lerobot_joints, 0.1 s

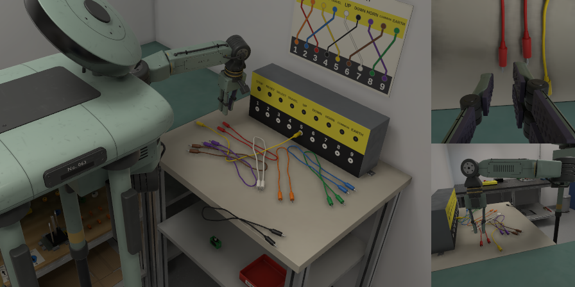R joints -60 103 89 80 -93 -95 -103, 786 234 83, 2 16 -99, -99 11 0, 21. Torso joints 618. Base. Camera -312 -833 997, 57 58 -58, 73 -68 3
{"j1.pos": -60.0, "j2.pos": 102.8, "j3.pos": 88.8, "j4.pos": 79.8, "j5.pos": -93.2, "j6.pos": -95.5, "j7.pos": -103.3, "grip.pos": 18, "t1.pos": 617.9, "forward.pos": 0.0, "left.pos": 0.0, "turn_left.pos": 0.0}

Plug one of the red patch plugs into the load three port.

{"j1.pos": -60.0, "j2.pos": 102.8, "j3.pos": 88.8, "j4.pos": 80.0, "j5.pos": -93.2, "j6.pos": -95.5, "j7.pos": -103.4, "grip.pos": 18, "t1.pos": 617.9, "forward.pos": 0.0, "left.pos": 0.0, "turn_left.pos": 0.0}
